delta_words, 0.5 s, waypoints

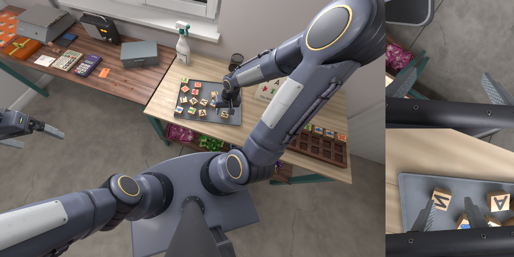R 159 632 377, 1 100 0, -100 1 -4, 48. L -478 415 146, 0 100 0, -97 0 -25, 110. Base. Head -14 66. Camera 709, 0 91 41, 100 0 0

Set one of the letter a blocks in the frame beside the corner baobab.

R left 100 down 16 away 22 ccw 4 tipleft 1 L right 0 tipaway 0 B500500500 E501500
